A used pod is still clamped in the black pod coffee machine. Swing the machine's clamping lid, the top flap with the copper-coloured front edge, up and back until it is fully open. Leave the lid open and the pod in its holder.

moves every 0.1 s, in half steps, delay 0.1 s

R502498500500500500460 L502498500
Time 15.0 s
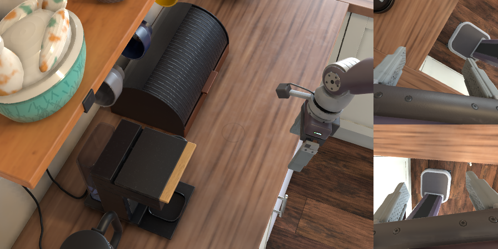C556 R550759406472595489516516597094e610664377 L505759309497595531600504495094e563665286

R492502500504498499460
R473508499512496498460
R451516498520494498460
R432522497526494499460
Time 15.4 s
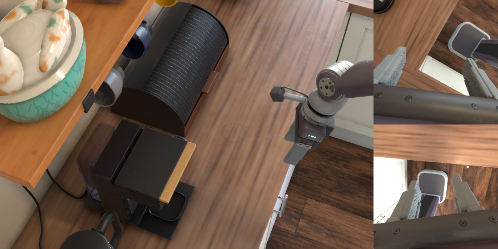C556 R546760406473596494514510598037e608664378 L505758309497595531600504495094e563665286

R422524499527492503478
R418524498526492509500
R420522498522492518500
R420522498518490527500
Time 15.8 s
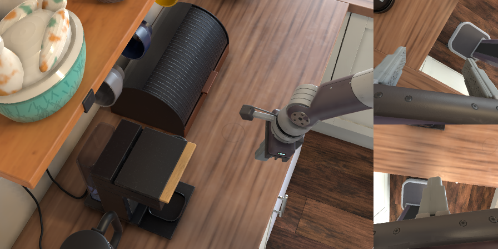C556 R529766406470595511509492599000e598666380 L505759309498595531600504495094e563665286

R422522497515490534500
R422524497515490536500
R422524499515490536500
R422524499513490536500
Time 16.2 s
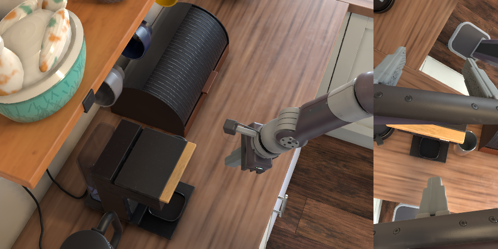C556 R512771406449584517504483598000e588670381 L505759309497595531600504495094e563665286

R432520497512492532500
R448514496509494527500
R471508500505496517500
R490502500
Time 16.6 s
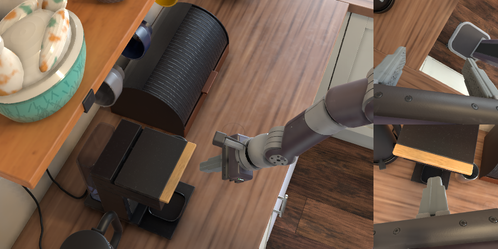C556 R499775405432571520503476597000e577677383 L505759309498595531600504495094e563665286

hold
hold
hold
hold
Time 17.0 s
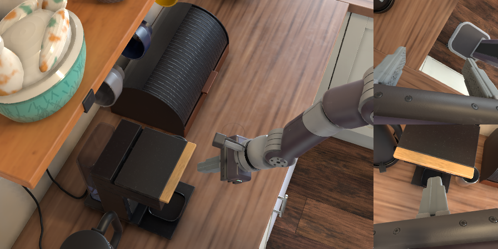C556 R498776405431570520503476597000e575678383 L505759308498595531600504495094e563665286

hold
R504496501
hold
hold
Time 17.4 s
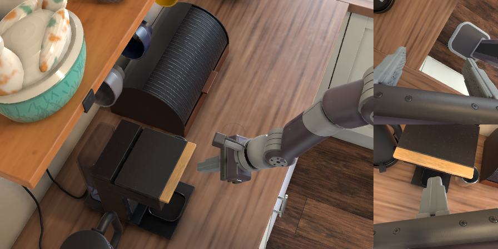C556 R498775405431570520503476597000e575678383 L505759309498595531600504495094e563665286

hold
hold
R494522499504500511500
R485544499509500525500
R484558499510500531500
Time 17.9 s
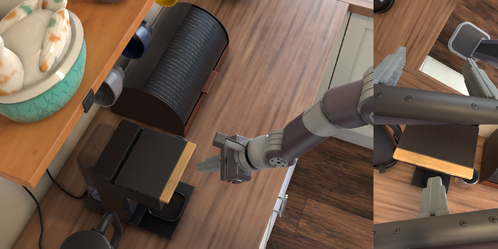C556 R498777405429567520504475597000e574679384 L505759308498595531600504495094e563665286

R482558500509498533500
R472552503509498535500
R465540509509500535500
R466522513508500531500
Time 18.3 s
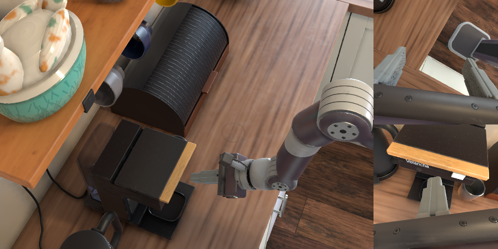C556 R492789406416548523509470595000e560694387 L505759309498595531600504495094e563665286

R472504512507500527500
R485484507505502517500
R496468503
R500452502500500500500
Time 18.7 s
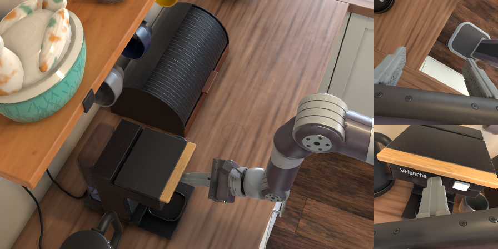C556 R486791408409531526515468593000e553705389 L505759309498595531600504495094e563665286

R498440502499500496500
R493430505498500490500
R483424507495500487500
R472418514495500483500
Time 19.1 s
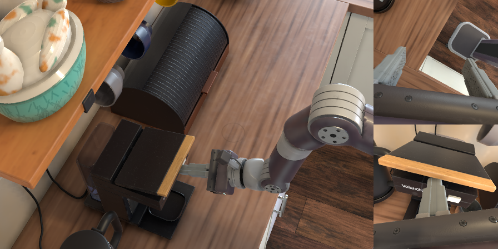C556 R485780408410534526514468594000e560695387 L505759308498595531600504495094e563665285

R463420518494502481500
R453426521494502479500
R447432523494502481500
R443444523494500481500
